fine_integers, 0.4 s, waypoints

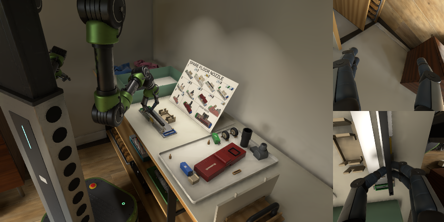R 413 -174 844, -9 5 -99, -87 48 10, 5, tips 0 -11 144, 12 11 147, -12 11 146. L 282 427 893, 33 35 -88, -94 6 -33, 126, tips 0 75 145, 12 -74 147, -12 -74 147. Base. Camera -496 -797 1529, 74 41 -53, 50 -86 2
41296,-17414,84405,15758,-26567,-1347,517,0,-1091,14413,1151,1134,14669,-1152,1137,14618,28177,42679,89291,-18674,18679,121,12610,0,7519,14543,1151,-7410,14652,-1152,-7410,14652,0,0,0

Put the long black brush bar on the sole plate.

41257,-17450,83855,15754,-26587,-1366,0,0,1713,12711,1152,-1529,13214,-1152,-1299,13302,28170,42684,89296,-18678,18676,102,12610,0,7520,14542,1151,-7410,14652,-1151,-7410,14652,5,-2,0
